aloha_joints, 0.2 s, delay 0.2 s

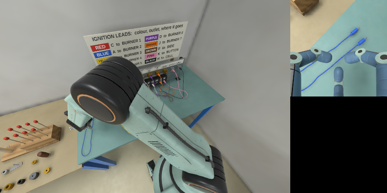R joints -48 37 104 96 -11 25, 433 459 938, 45 33 -83, 27 -94 -23, 26, tips 0 -22 133, 17 10 132, -18 10 132. Torso joints 301. Base. Camera 40 181 1547, 57 -24 -78, -38 -92 0
[-0.844, 0.645, 1.815, 1.672, -0.186, 0.445, 0.18, 0.000, -0.022, 0.133, 0.017, 0.010, 0.132, -0.018, 0.010, 0.132, 0.301, 0.000, 0.000, 0.000]

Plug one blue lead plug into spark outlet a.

[-0.875, 0.708, 1.713, 1.847, -0.377, 0.187, 0.18, 0.000, -0.021, 0.133, 0.018, 0.010, 0.133, -0.019, 0.010, 0.133, 0.301, 0.000, 0.000, 0.000]
